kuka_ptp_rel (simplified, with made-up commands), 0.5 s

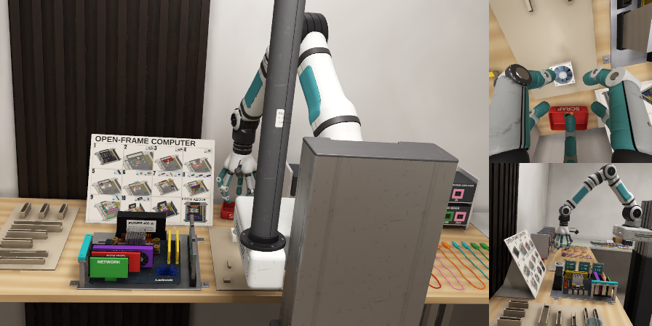R joints -16 37 104 0 39 -8, 570 150 152, 0 0 -100, 91 41 0, 72, tips 0 -47 146, 40 -13 145, 25 34 145, -25 34 145, -40 -13 145. Torso joints 753. Base. Camera -950 377 805, 93 -15 -33, -12 -99 9

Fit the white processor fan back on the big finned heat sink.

PTP_REL {A1 2.38, A2 5.38, A3 -1.84, A4 0.09, A5 -3.36, A6 18.83}
GRIP(81.5)
SET_thumb({thumb_x 0.0, thumb_y -0.8, thumb_z 0.9})
SET_index({index_x 8.1, index_y -2.0, index_z 2.0})
SET_middle({middle_x 5.4, middle_y 6.5, middle_z 2.0})
SET_ring({ring_x -4.5, ring_y 7.0, ring_z 2.0})
SET_little({little_x -8.1, little_y -2.9, little_z 2.0})
